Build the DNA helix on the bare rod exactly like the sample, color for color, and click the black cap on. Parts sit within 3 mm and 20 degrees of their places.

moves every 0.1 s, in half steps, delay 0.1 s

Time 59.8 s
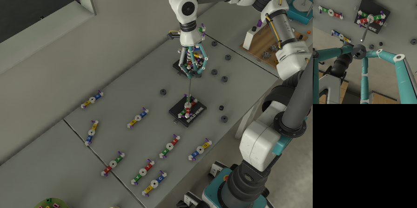C557 R531711432519595477577500564021t500463699i507503699m495503699e599658479

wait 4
R499500496
hold
hold
hold
R494500502503498501500
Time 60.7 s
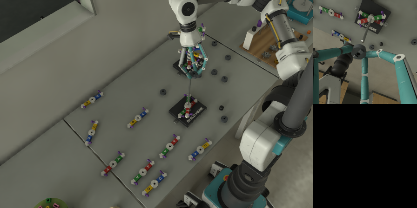C557 R530711432519595477577500564021t500463699i507503699m495503699e598658479

R487500506506498498500
R482502510507498500500
R481504508507498500500
R486508505
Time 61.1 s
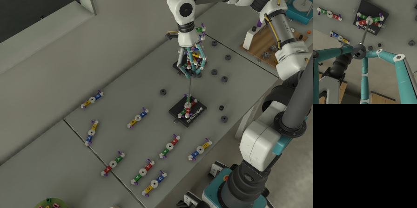C557 R529711434520596479576498564021t500463699i507503699m495503699e597658479

R494510502504498499500
R497512499
R499514498
R501516497
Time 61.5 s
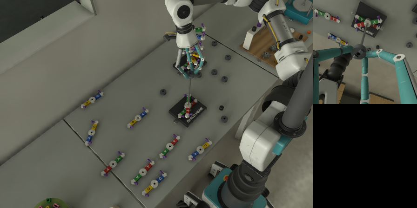C557 R527713435520596482576497565021t500463699i507503699m495503699e595658478

R501516497
R501520497
R499528496e505510504
R499540496
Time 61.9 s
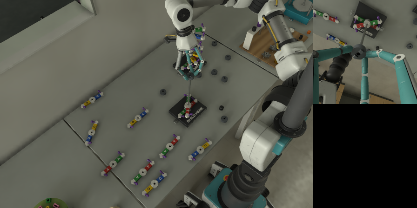C557 R527717435520596482576497565021t500463699i507503699m495503699e595659479

R499554498499500498500
R499572498
R499590498496500498500
R499606498
